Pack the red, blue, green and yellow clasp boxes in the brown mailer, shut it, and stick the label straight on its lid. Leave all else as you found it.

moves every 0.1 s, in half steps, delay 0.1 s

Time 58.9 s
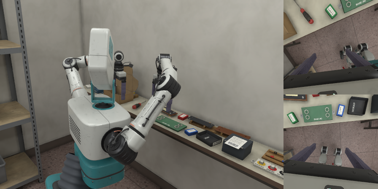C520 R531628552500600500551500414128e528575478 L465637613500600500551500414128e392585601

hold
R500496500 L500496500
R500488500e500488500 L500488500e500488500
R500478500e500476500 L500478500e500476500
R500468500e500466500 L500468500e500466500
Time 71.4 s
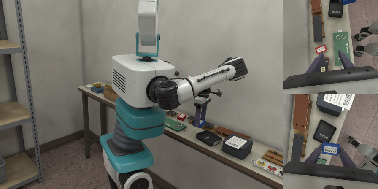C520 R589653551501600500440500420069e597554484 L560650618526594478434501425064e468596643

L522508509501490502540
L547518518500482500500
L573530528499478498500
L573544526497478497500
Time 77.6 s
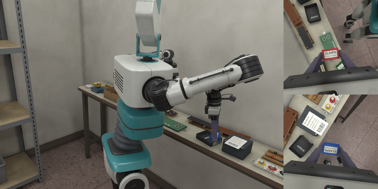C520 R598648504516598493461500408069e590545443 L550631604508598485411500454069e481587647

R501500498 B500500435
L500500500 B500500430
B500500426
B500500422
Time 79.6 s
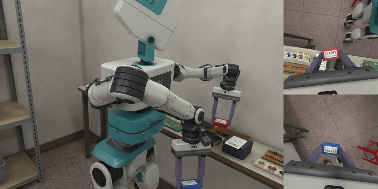C520 R546648416503598483402500482069e491545389 L603631511492599485413500549069e601587592

B498500498
B493500500
L499498502 B487500501
B480500500
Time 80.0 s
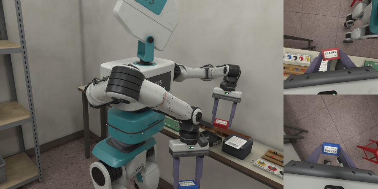C520 R544649416502599483401499483069e489545390 L602631510491598485414500551069e601587591

B473500500
B466500500
B460500500
B455500500
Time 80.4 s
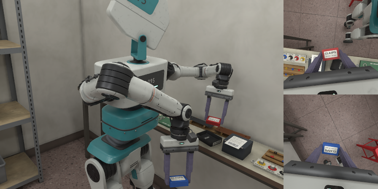C520 R535649424502599483401500483069e480545397 L594631517491598485414500550069e592587599

B450500500
B445500500
B441500500
B438500500
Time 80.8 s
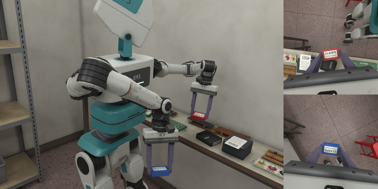C520 R519649438502598483401500483069e464545411 L577631531491598485414500550069e576587613

B435500500
B432500500
B430500500
B428500500
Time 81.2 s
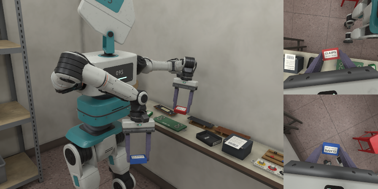C520 R497649456503598483401500483069e442545430 L555631550491598485414500550069e554587631

L500500500 B428500500
B428500500
B429500500
B430500500
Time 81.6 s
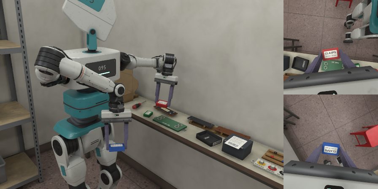C520 R473648477503598483401500483069e418545450 L531631570491598485414500550069e530587652

B432500500
B435500500
B438500500
B441500500
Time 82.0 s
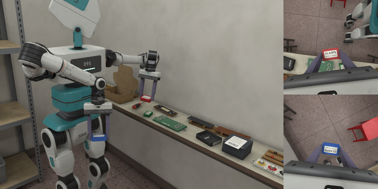C520 R450648496503598483401500483069e395545470 L508631590491598485414500550069e507587671

B445500500
B450500500
B456500500
B462500500
